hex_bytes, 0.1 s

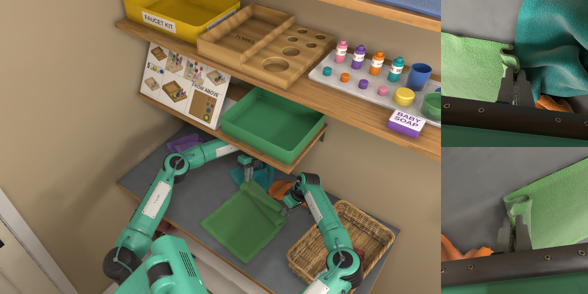R 222 1297 882, -34 94 -1, -76 -28 -59, 6. L 80 1293 1068, -9 93 -35, 76 29 59, 5. Base. Camera 1362, -3 71 70, 100 4 0

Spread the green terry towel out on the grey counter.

7E376B7DA8AA7FC7DCF5D80C8887D27537FD817F49800800800
